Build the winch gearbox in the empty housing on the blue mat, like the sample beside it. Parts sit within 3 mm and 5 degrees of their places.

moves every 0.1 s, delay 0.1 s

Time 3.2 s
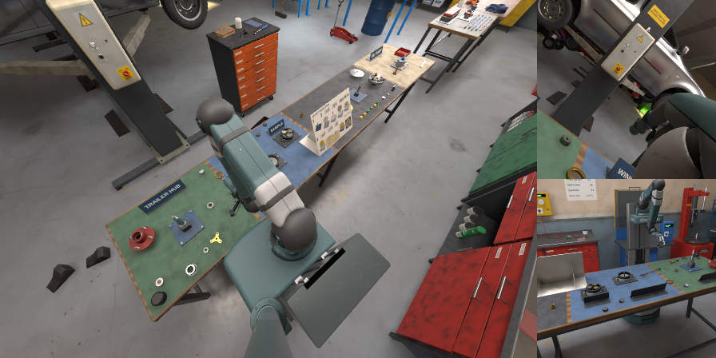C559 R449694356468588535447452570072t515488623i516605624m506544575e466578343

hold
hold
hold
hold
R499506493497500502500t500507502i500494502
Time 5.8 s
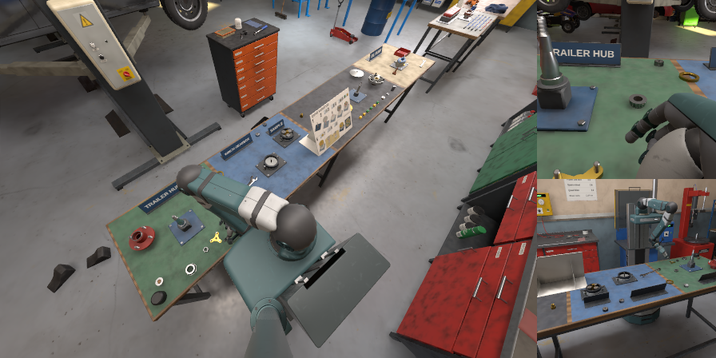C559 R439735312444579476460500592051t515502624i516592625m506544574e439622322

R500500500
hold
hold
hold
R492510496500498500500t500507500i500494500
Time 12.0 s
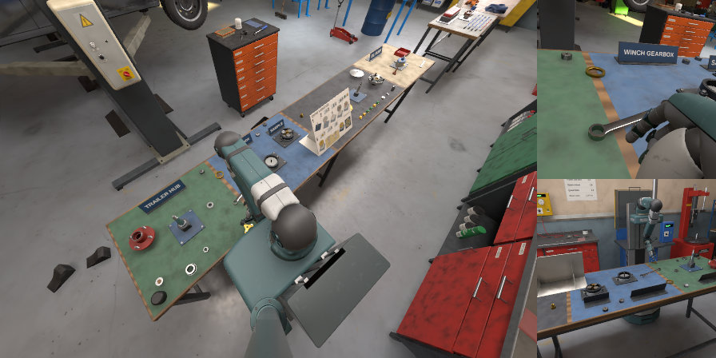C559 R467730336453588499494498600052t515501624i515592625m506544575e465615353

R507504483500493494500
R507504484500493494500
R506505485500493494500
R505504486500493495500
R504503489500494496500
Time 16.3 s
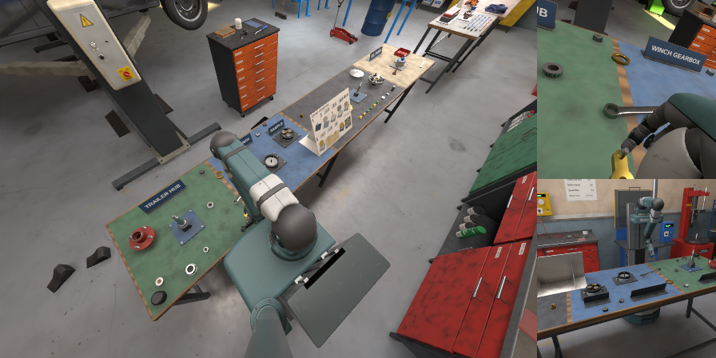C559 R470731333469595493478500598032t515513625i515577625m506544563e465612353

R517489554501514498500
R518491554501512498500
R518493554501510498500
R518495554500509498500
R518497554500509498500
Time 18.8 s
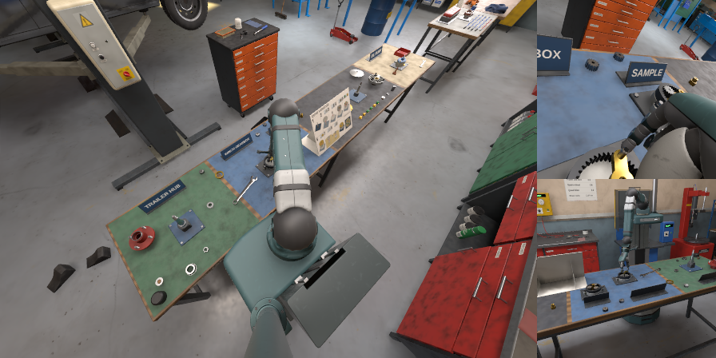C559 R501727430479598504523501597032t515513625i515577625m506544563e510595366

R500504499
R500504500
R500503500
R500502500
hold
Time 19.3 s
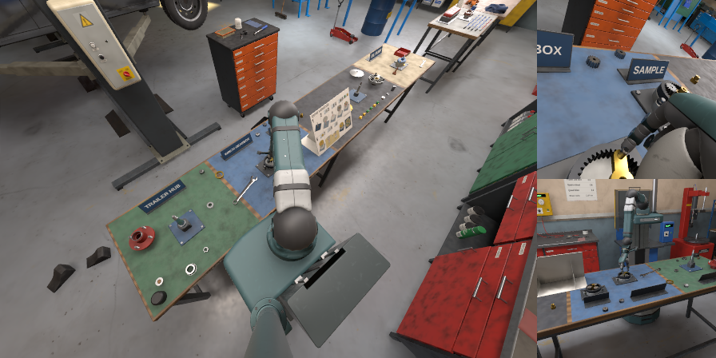C559 R501729430479598504523501597032t515513625i515577625m506544563e510597366

hold
hold
R501503499
R501506499t500517497m500501499
R500508500
R500508500
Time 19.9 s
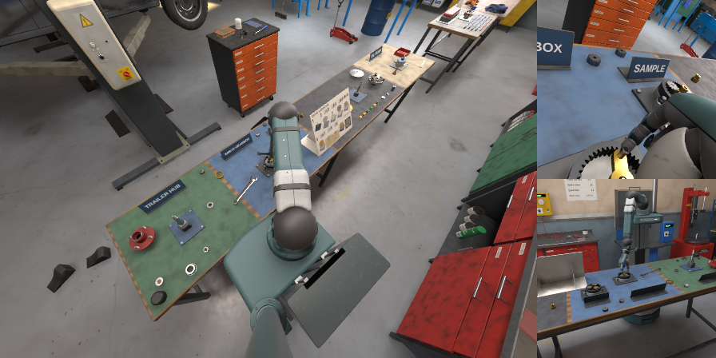C559 R501731430479598504523500597032t515514624i515577625m506544563e510598367

R500506500
R500504500
hold
hold
hold
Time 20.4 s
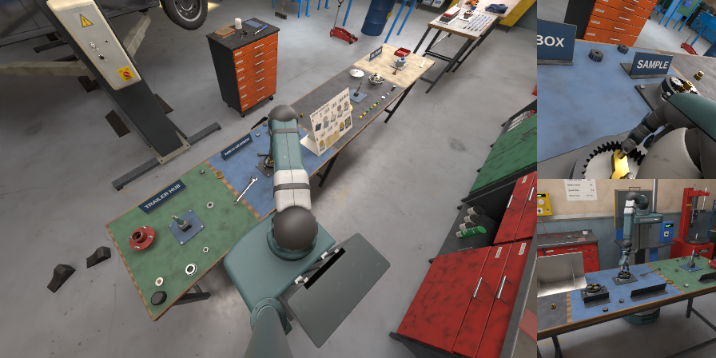C559 R501734430479598504523501597033t514513624i515577625m506545562e510601367

R501500500t501509499i501491499
Rt500501500i500499500
Rt500498500i500502500
R500500500t500496500i500504500
Rt500495500i500506500m500499503
Rt501497500m500499506
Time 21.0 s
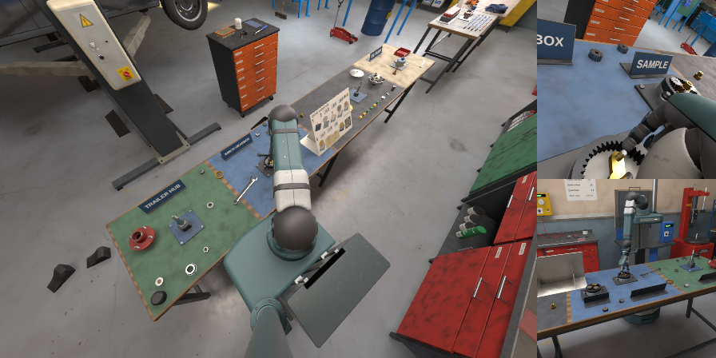C559 R501734430479598504523500597037t514511624i515580625m506545562e510601367

Rt501499500
Rm500500506
R499499499i500503500m500500506
R495491499
R488483498501500502500i499503500m500500503
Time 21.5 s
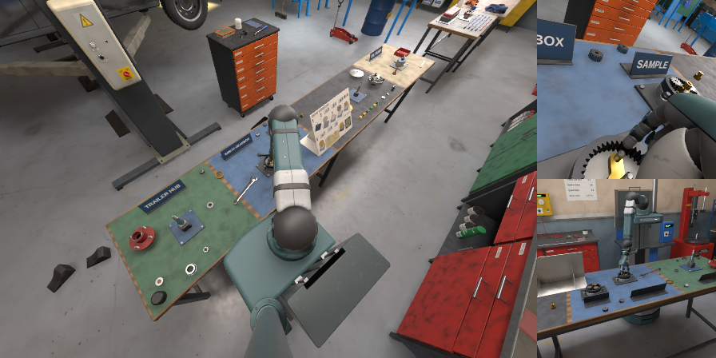C559 R501734430479598504523500597039t515509624i515584625m506544571e510601367

R472483495502499504500i499500500
R456488493503498506500i500499500
R447494491504497507500
R444497491504497508500
R443498490504497508500
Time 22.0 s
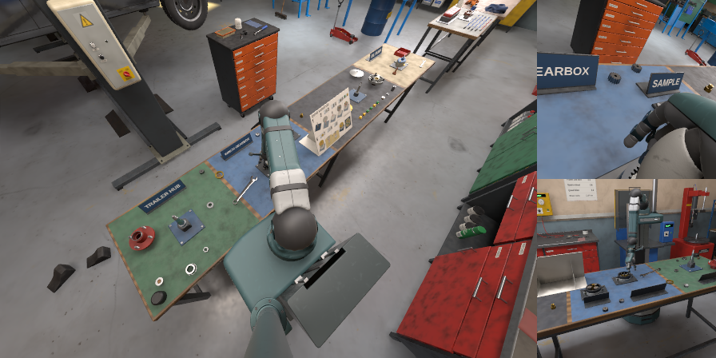C559 R484727428472596508520498598041t515509624i515585625m506544574e501596365

R443498490503497509500
R442499490503497509500
R443500491503497509500
R443502491502497509500
R443503491502497510500
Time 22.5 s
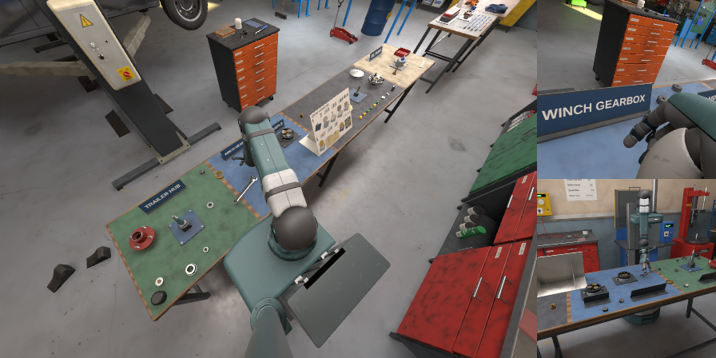C559 R455726423457590512515495599041t515509624i515585625m506544574e486599362

R443506490501497510500
R444508491501497510500
R445510491501497510500
R445512491501497510500
R446513491500497510500
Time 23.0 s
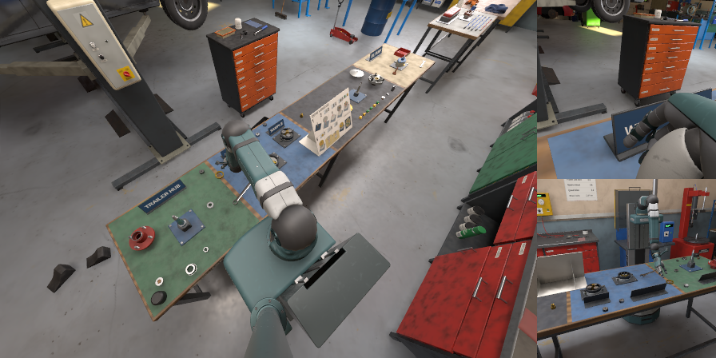C559 R425729419442581511511495599041t515509624i515585625m506544574e471609357

R448514491499498510500
R459512493499498508500
R472508496500499505500
R486504498500499503500
hold
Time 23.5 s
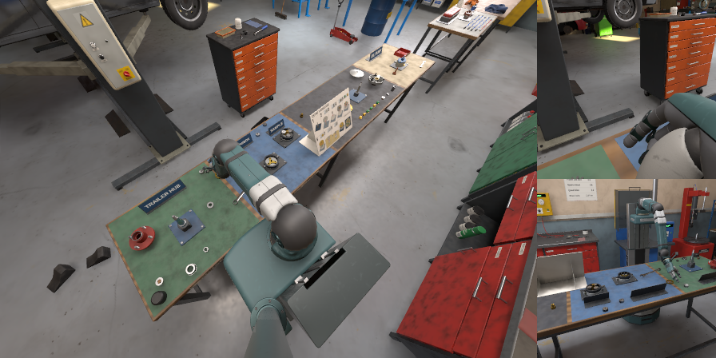C559 R401735416431571508508497600041t515509624i515585625m506544574e463623350

hold
hold
hold
R493506499500499500500t500505500i500495500
R484513498500498500500
R478518498500497500500t500505500i500495500
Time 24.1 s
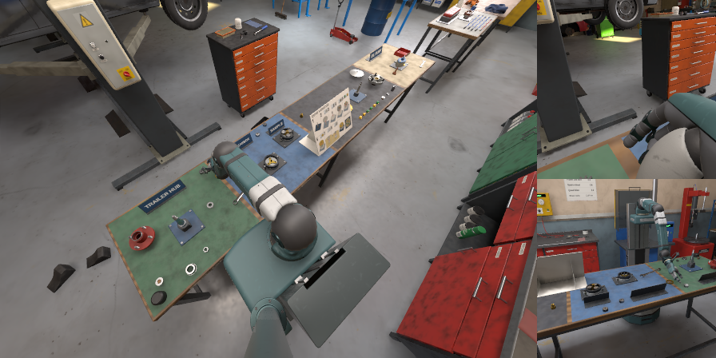C559 R399736415430571507507497600039t515509624i515584625m506544574e462625349

R477520498501497500500t500504500i500495500
R483518498501497500500i500495500
R489513499t500503500i500495500
R495507500t500504500i500495500
Rt500504500i500495500
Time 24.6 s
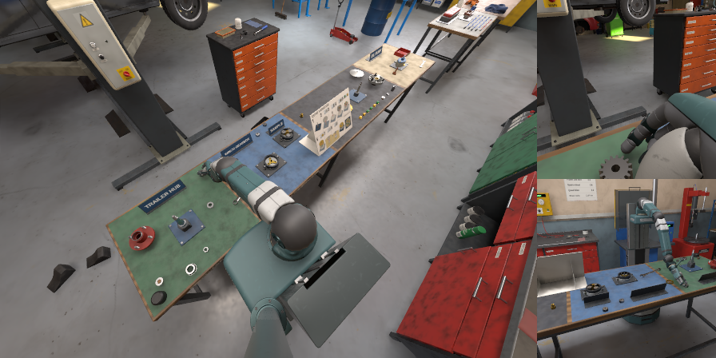C559 R389745414430571504502496600029t515516624i515576626m506544574e461640344

Rt500504500i500495500
Rt500504500i500495500
Rt500504500i500495500
Rt499504500i500495500
Rt499504500i500494500
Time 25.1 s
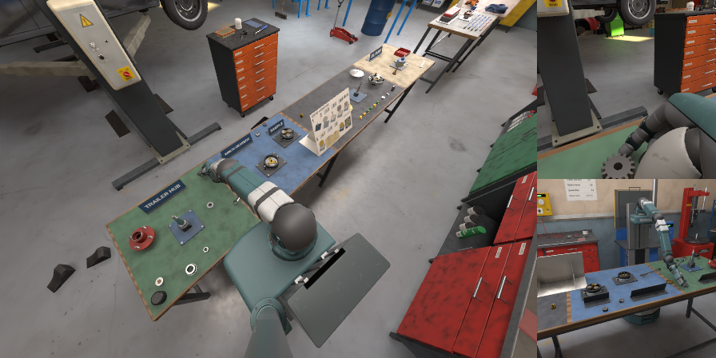C559 R389746414429571504502496600020t516521624i515568626m506544574e462641344

Rt499500500i500498500
Rt500505499i501494498m500500499
R500500500t501510498i502489497m500500497
R500498500t501515497i502486496
R500495500m500500497
